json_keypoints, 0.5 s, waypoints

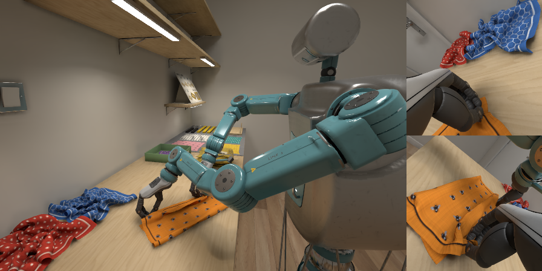R 469 -102 792, 2 2 -100, 48 88 3, 4, tips 16 41 121, 21 57 123, 4 62 123. L 613 70 792, 2 2 -100, -76 -65 -3, 2, tips 16 -43 120, 21 -57 122, 4 -62 123. Base. Camera 308 655 1220, 20 -96 -22, -98 -20 1
{"right": {"points": [466.6, -104.5, 911.9, 462.9, -112.8, 791.6, 474.5, -91.5, 792.2], "thumb": [16.0, 40.6, 120.6], "index": [21.0, 57.5, 122.6], "middle": [4.4, 62.1, 123.0]}, "left": {"points": [610.6, 67.2, 911.8, 604.4, 62.5, 791.6, 621.3, 77.1, 792.2], "thumb": [16.4, -42.5, 120.0], "index": [20.6, -57.4, 122.3], "middle": [4.3, -62.3, 122.9]}, "base": [0.0, 0.0, 0.000]}

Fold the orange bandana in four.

{"right": {"points": [469.4, -100.2, 907.7, 463.5, -111.6, 787.4, 478.2, -84.7, 788.0], "thumb": [15.6, 38.9, 122.6], "index": [20.9, 60.3, 124.0], "middle": [4.4, 62.4, 124.1]}, "left": {"points": [606.6, 64.3, 906.2, 596.3, 56.4, 785.8, 620.1, 76.9, 786.6], "thumb": [15.8, -39.0, 122.1], "index": [20.6, -60.8, 124.3], "middle": [4.3, -63.1, 124.2]}, "base": [0.1, 0.0, 0.000]}
